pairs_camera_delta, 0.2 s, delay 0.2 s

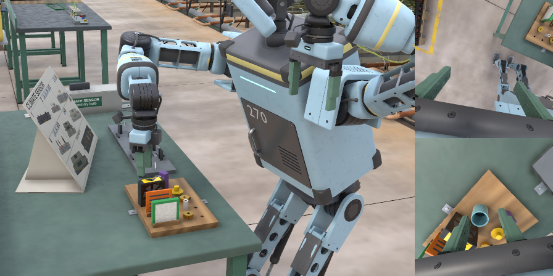R -175 82 1591, -3 93 36, 22 -35 91, 49. L 221 -88 1215, -3 93 36, -51 -33 80, 110. Base. Camera 754, 4 -93 -36

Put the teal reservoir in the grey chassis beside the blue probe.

R: position x=+11 y=-5 z=-16 rotation rx=-0.8 ry=+21.4 rz=+8.3 | L: position x=+0 y=+0 z=+0 | base forward=+0 left=+0 turn_left=+0.0
